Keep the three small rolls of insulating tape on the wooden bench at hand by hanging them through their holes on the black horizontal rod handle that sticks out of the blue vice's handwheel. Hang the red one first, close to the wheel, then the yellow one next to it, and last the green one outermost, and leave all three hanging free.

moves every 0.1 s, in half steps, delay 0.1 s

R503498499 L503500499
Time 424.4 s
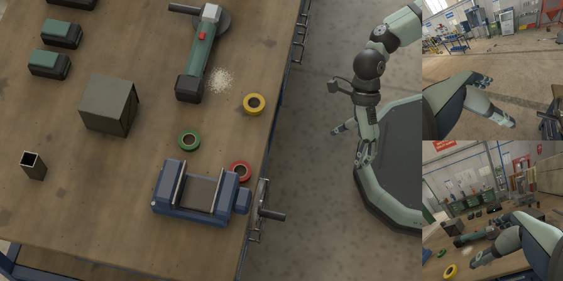C565 R552879551438537431425498566081t513490603i518589604m503590605r489590602e640842617 L555871415452583472450500587080t513510603i518411604m503411605r489410602e625819486

L491508501t500499500r500503500
L473520506503500497500t500488503i500506502m500504501
L450536514504500495500t500499500i500502500m500502500r500501500
L431550521504498493500t500501500m500502500r500501500
L423560525504498493500t500504499
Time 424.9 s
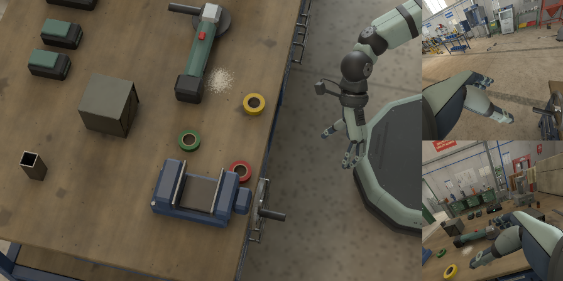C565 R552879551438537431425498566081t513490603i518589604m503590605r489590602e640842617 L547877417454585474450500587078t513505605i518415606m503413606r489412602e619820485

L423562526504500493500
L427560528504500495500i500497499
L430560531501500496500
L431562533501500496500
L432564536501500496500
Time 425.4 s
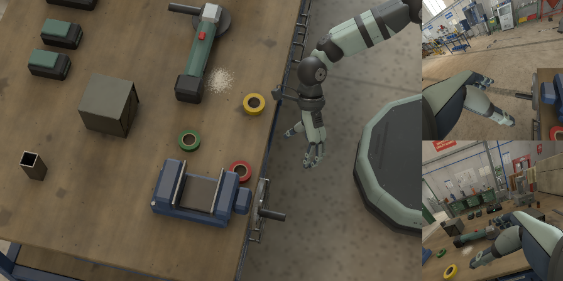C565 R552879551438538431425498566081t513490603i518589604m503590605r489590602e640842617 L527893425460588475449501586080t513508604i518416606m503413605r490413602e598830484

L432566536499502497500
L433566534
L436570532500502500500
L439572529500502500500
L441576522498504499500
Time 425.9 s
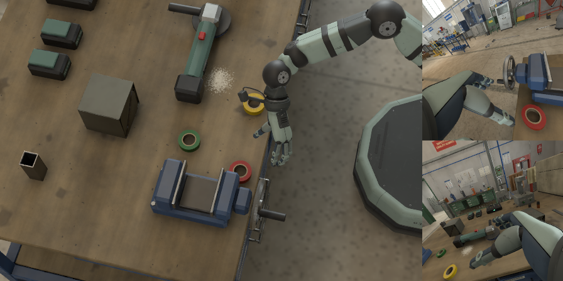C565 R552879551438537431425498567081t513490603i518589604m503590605r489590602e640842617 L508912434462589476450502587080t513508604i518416606m503413605r490413602e582847485

L445578510496504501500
L453574496496502499500
L465560483495502496500
L481540481495504496500
L493520487494502498500
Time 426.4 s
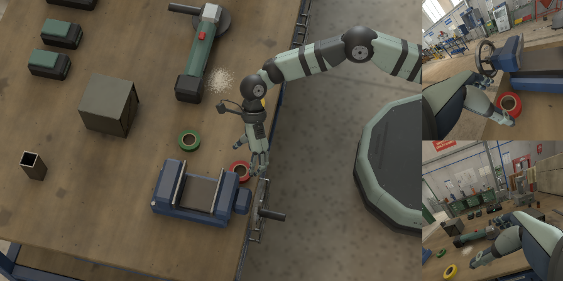C565 R552879551438538431425498566081t513490603i518589604m503590605r489590602e640842617 L495931434463589473452507588080t513508604i518416606m503413605r490413602e570870483

hold
L503500499
L503498499
hold
hold
hold
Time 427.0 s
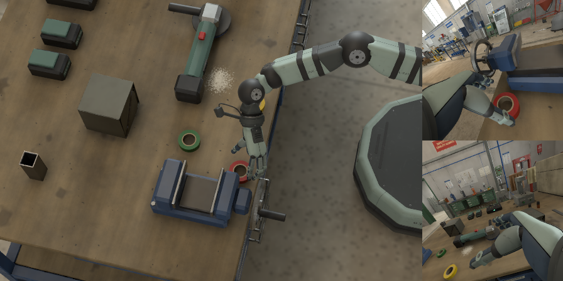C565 R552879551438538431425498566081t513490603i518589604m503590605r489590602e640842617 L495932433464589472453509588080t513508604i518416606m503413605r490413602e569874483

hold
L506496500
hold
hold
hold
L501518498t500497501i500499500m500501500r500502500
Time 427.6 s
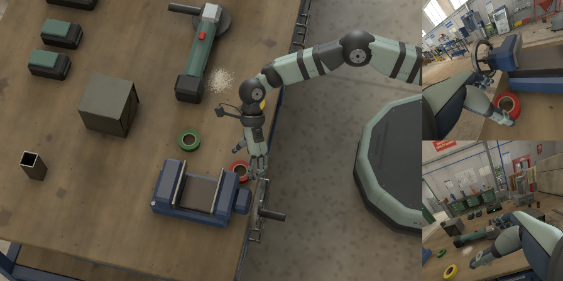C565 R552879551438537431425498566081t513490603i518589604m503590605r489590602e640842617 L495932433463589472453509588080t513508604i518416606m503413605r490413602e569873483

L496536499t500495502
L497544497t500484503i500505501m500504500
L497540497t500499500i500500499m500502500
L501528498502502501500t500494501i500502500m500502500
L503514499t500507498i500497499m500500499
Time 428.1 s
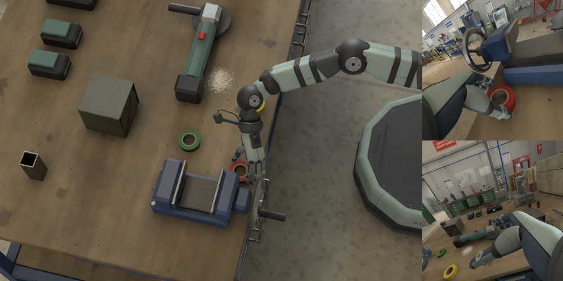C565 R552879551438538431425498566081t513490603i518589604m503590605r489590602e640842617 L494941433464589472453509588070t513500606i517418606m503416605r490415602e567880481

L503504499m500500499
Lm500499500
hold
hold
Lt500496500i500503500m500505500r500504500
Lt500492500i500507500m500509500r500507500
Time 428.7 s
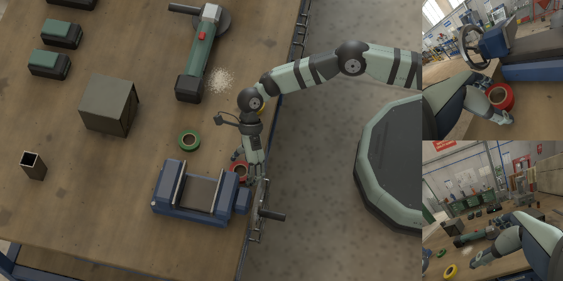C565 R552879551438538431425498566081t513490603i518589604m503590605r489590602e640842617 L494943433463589473454508588077t513505604i518416605m503415605r490415602e567881481

Lt500490500i500510500m500511500r500510500
Lt500489500i500510500m500511500r500510500
Lt500495500i500504500m500505500r500505500
Lt500498500i500499500m500499500r500505500
Lt500491500i500503500m500501500r500504500
Lt501484499i500507500m500503499
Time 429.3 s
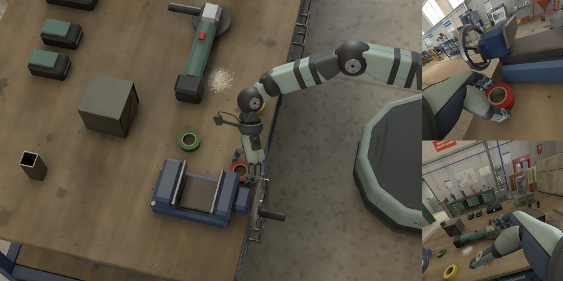C565 R552879551438538431425498566081t513490603i518589604m503590605r489590602e640842617 L494943433463589473454508588058t513496604i517425605m503427605r490428602e567881481

Lt501481499i500511500m500506500
Lm500506499
L506490506503498505500t501482499i500512500m500508500r500501500
L513472519507498511500m500508499
L523458526513498519500
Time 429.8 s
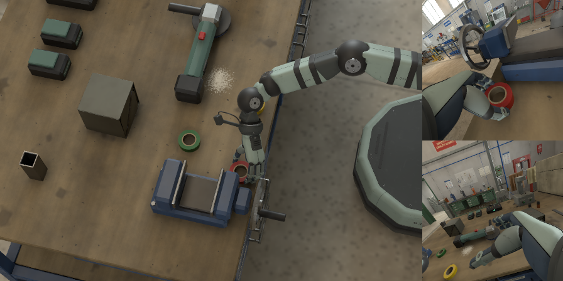C565 R552879551438538431425498566081t513490603i518589604m503590605r489590602e640842617 L494942433462589473453507588055t513493605i518425605m503426605r490431602e567880481

L538450526519496527500
L553458512522494530500e539382483
L561474494524494530500
L565496474524496530500
L564514461527496529500
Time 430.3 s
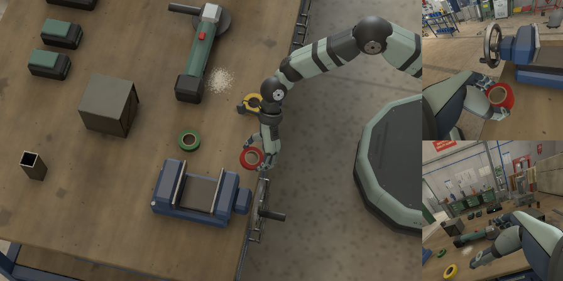C565 R552879551438537431425498566081t513490603i518589604m503590605r489590602e640842617 L503932437443581486451481585055t513494605i518426605m503427605r490432602e576852478

L560528456527496529500
L551534455524496530500
L543538455524496530500
L539540454522496532500
L540544452521496534500
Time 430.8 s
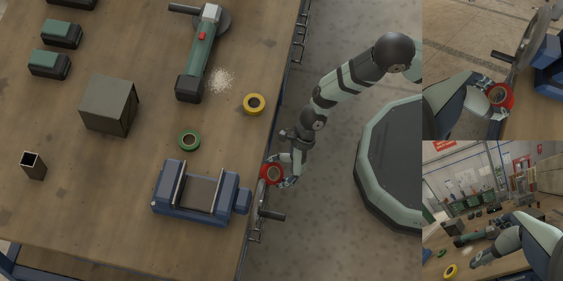C565 R552879551438538431425498566081t513490603i518589604m503590605r489590602e640842617 L517938427423563500459449576055t513494605i518426605m503427605r490432602e582840456

L540544452519492533500
L541540450517488534500e500534427
L542536452515486534500e500538431
L541526456515484534500e506536433
L537516455513482533500
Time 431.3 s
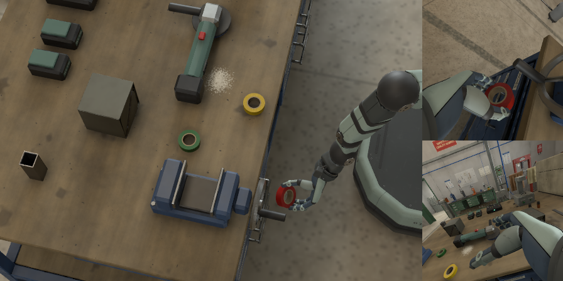C565 R552879551438538431425498566081t513490603i518589604m503590605r489590602e640842617 L526949414407537502472427562055t513494605i518426605m503427605r490432602e583847435

L531504453509480532500
L524492455509480532500
L513480458508480534500
L500470460508484536500
L488466465506488533500
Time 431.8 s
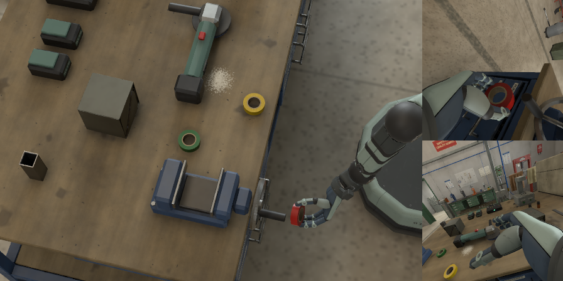C565 R552879551438538431425498566081t513490603i518589604m503590605r489590602e640842617 L533949401401508487487415550055t513494605i518426605m503427605r490432602e587854421

L483470474506490529500
L484476485502494520500
L490486493501498511500
L497492497
L503498499499500502500
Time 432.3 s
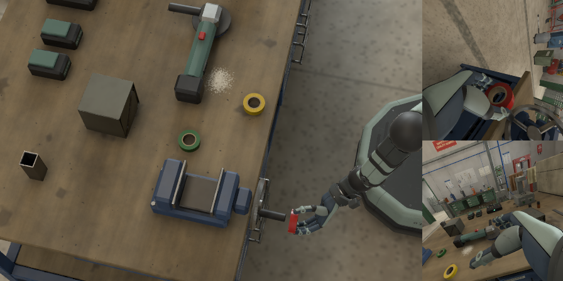C565 R552879551438538431425498566081t513490603i518589604m503590605r489590602e640842617 L529942395403487479502411546055t513494605i518426605m503427605r490432602e589856417

hold
hold
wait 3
L501496503
hold
hold
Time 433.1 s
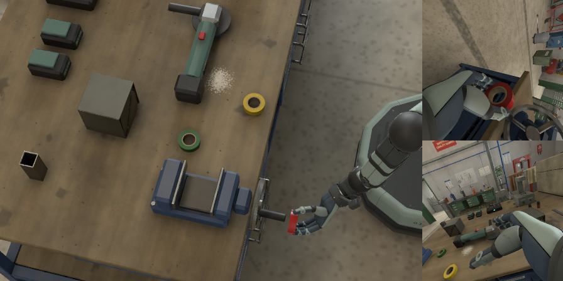C565 R552879551438538431425498566081t513490603i518589604m503590605r489590602e640842617 L529942395403486479503412547055t513494605i518426605m503427605r490432602e589856417

L503498503
hold
L501498503
L492496506501502503500e494502505
L479496512e492504506
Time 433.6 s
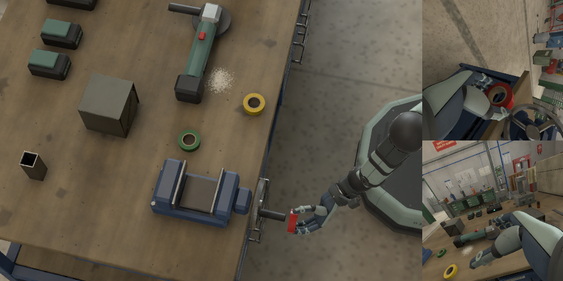C565 R552879551438538431425498566081t513490603i518589604m503590605r489590602e640842617 L529942395403486479503412546055t513494605i518426605m503427605r490432602e589856417

L466498517499502502500e497510497
L455498516
L452500512
L452498512
L459500510
